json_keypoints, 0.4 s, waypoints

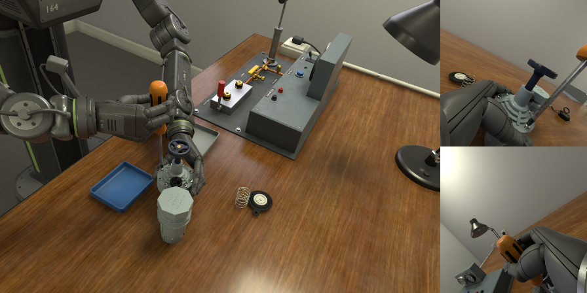R 566 -208 246, 13 99 -11, 99 -13 5, 9, tips 14 29 103, 20 51 104, 5 49 104, -8 36 48, -18 33 44. L 601 -223 70, 8 -95 -31, -100 -8 0, 71, tips 11 1 105, 18 -87 105, 3 -78 107, -11 -77 103, -23 -77 90. Camera 840 -581 566, -29 69 -67, 87 49 12
{"right": {"points": [549.5, -326.4, 258.4, 551.5, -206.3, 244.7, 579.8, -210.0, 246.3], "thumb": [14.3, 29.0, 103.2], "index": [19.7, 51.3, 103.7], "middle": [5.0, 49.0, 103.7], "ring": [-8.2, 36.1, 48.4], "little": [-17.6, 33.3, 44.2]}, "left": {"points": [591.7, -109.0, 107.4, 555.6, -226.5, 70.0, 646.8, -219.0, 70.5], "thumb": [11.5, 1.4, 104.5], "index": [17.8, -86.9, 104.9], "middle": [2.9, -78.5, 106.7], "ring": [-10.8, -77.2, 102.7], "little": [-23.0, -77.4, 90.3]}}

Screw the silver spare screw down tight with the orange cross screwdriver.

{"right": {"points": [528.0, -315.8, 257.3, 558.3, -200.0, 244.5, 577.2, -206.5, 245.4], "thumb": [13.2, 47.0, 96.2], "index": [18.8, 44.3, 101.3], "middle": [4.7, 43.8, 100.4], "ring": [-8.2, 36.1, 47.1], "little": [-17.6, 34.3, 43.2]}, "left": {"points": [591.9, -108.4, 106.5, 563.0, -225.3, 69.2, 639.7, -218.9, 69.2], "thumb": [11.2, -18.5, 105.5], "index": [17.3, -78.1, 106.9], "middle": [2.6, -64.5, 105.3], "ring": [-9.7, -76.0, 102.9]}}
